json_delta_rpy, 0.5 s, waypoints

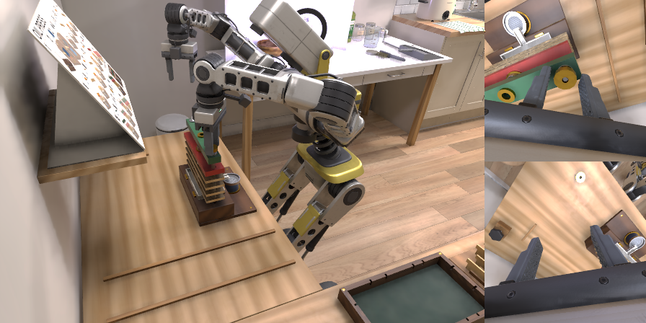R 421 -219 1098, 0 0 -100, -83 57 0, 67. L 442 184 1055, 0 0 -100, 59 81 0, 39. Base. Camera 673 941 1539, -32 -76 -56, -93 38 2

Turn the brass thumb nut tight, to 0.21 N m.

{"right": {"position": {"x": 0.0, "y": -0.1, "z": 0.2}}, "left": {"position": {"x": 0.2, "y": 0.1, "z": 0.4}, "rotation": {"roll": 0.0, "pitch": 0.1, "yaw": 60.5}}, "base": {"forward": 0.0, "left": -0.1, "turn_left": 0.0}}
